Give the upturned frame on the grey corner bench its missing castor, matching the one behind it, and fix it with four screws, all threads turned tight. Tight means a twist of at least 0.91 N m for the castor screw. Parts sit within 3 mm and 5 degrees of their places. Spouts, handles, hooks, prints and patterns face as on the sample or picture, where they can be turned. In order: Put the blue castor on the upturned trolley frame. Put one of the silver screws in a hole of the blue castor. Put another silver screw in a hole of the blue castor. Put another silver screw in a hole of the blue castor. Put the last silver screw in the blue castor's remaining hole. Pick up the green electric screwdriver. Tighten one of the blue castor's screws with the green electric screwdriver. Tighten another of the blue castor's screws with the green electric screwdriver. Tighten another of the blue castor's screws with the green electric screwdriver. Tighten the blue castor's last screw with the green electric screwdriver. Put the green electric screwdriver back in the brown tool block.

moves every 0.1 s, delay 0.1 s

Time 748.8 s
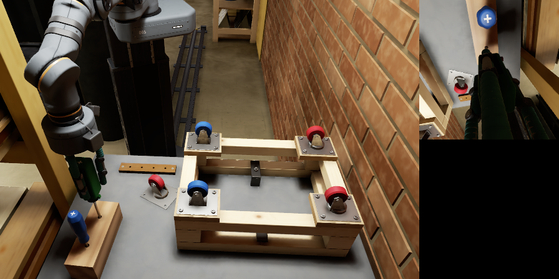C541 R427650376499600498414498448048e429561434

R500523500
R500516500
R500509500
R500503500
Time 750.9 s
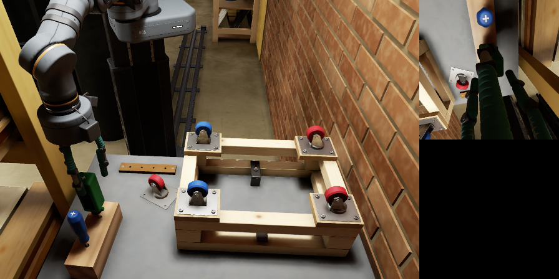C541 R428636376499600497414498449066e430549437

R529473522
R533481526e516464520
R531486524e514472518
R522489519e511481514
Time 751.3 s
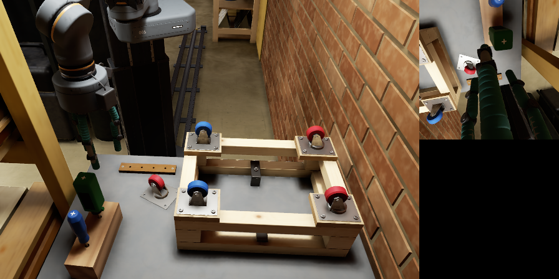C541 R438626384499600497414498449066e435537443

R514493512
R508497506
R504499502
hold
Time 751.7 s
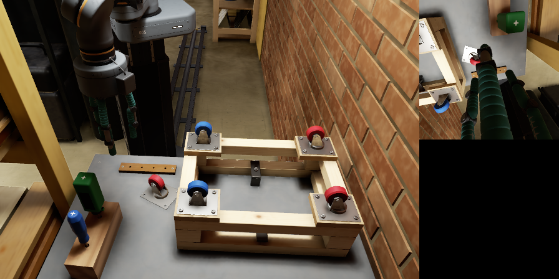C541 R445622390499600497414498449066e439531447

hold
hold
hold
hold
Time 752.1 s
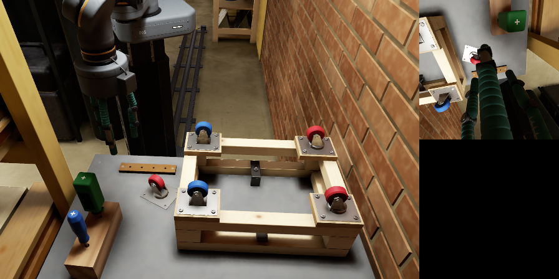C541 R445622390499600498414498449066e439531447

hold
hold
hold
hold
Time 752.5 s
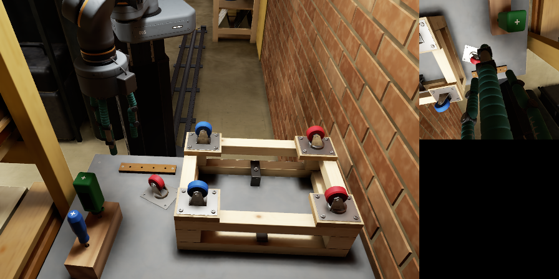C541 R445622390499600498414498449066e439531447

done
